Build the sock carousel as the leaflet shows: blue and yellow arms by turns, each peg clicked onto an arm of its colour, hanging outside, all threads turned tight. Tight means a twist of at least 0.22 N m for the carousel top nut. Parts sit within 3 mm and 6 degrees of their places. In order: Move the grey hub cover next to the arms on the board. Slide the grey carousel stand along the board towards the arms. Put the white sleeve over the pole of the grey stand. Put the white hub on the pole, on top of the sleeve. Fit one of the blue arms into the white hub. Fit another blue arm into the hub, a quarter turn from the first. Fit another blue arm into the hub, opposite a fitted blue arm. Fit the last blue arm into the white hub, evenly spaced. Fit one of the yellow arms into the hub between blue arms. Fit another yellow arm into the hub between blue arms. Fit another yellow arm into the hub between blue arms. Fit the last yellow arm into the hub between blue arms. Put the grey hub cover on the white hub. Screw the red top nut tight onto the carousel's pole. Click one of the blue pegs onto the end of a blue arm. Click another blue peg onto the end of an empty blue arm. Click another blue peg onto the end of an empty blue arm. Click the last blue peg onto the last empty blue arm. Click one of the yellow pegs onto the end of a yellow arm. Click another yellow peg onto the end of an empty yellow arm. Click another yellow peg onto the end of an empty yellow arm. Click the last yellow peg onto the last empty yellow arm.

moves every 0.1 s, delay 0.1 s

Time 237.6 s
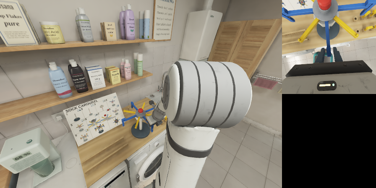C532 R517638371481593532586500552028e522522284

R506482497499495500500
R515480506498484498500
R524484519496473496500
R532493535494467495500
R536501545495465494500
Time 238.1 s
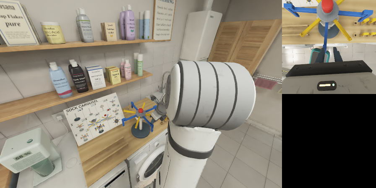C531 R523631374477594524572499570028e523522286

R537510548496465493500
R536517548497467493500
R534524548499467492500
R532530547500467492500
R528535545501466491500
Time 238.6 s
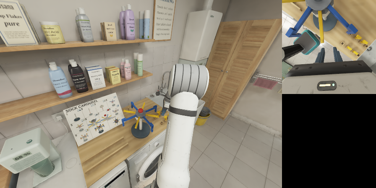C532 R543637399480598502515500599028e533533320

R525540544502466491500
R520543540503466491500
R516544534504468492500
R510536525504474494500
R505526516504482496500
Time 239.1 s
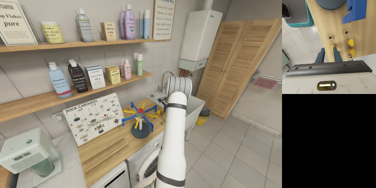C532 R556658421496600497453501588028e539553345

R501513507503491498500
R500503502
hold
hold
R500508500
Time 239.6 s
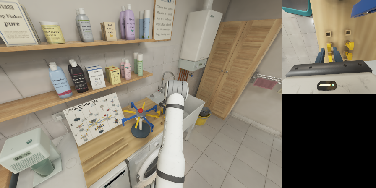C532 R557665425500600500439500579028e539558349

R500517500
R500520500
R500517500
R500510499
hold
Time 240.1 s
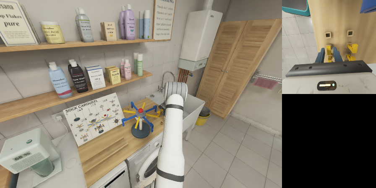C532 R557673425500600500439500579028e540561351

R500500500
R500500500500500500472
hold
hold
hold
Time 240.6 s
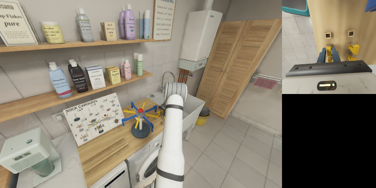C532 R557674425500600500439500579016e540562352

hold
hold
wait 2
R500488500
R500477498500502500500
R499469488500511499500
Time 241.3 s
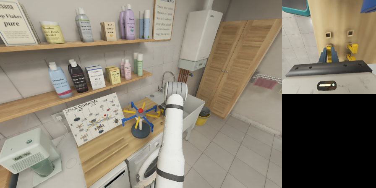C532 R557670425500600500439500579013e539561351

R498465477500521499500
R495460466501530498500
R491459458501537498500
R486460453500540498500
R483462451499541499500
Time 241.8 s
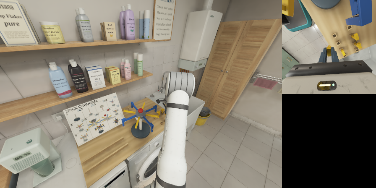C532 R554651409503600502486499599013e535544335

R478466450499541499500
R474469450498541499500
R470472450498541499500
R466475451499541500500
R462479452499541500500
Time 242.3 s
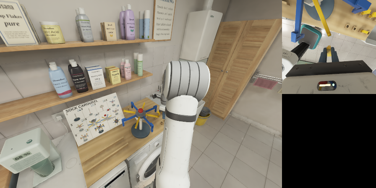C532 R541634382505600497559499581013e527528309

R458483454499540501500
R453487459499540501500
R450491465500539501500
R447497474501537501500
R445502485501534502500
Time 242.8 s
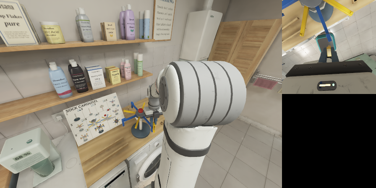C532 R517626360502600496598499519013e520522285

R446508502502529502500
R450512517503523501500
R462512523502514500500
R477510522502507501500
R490509514
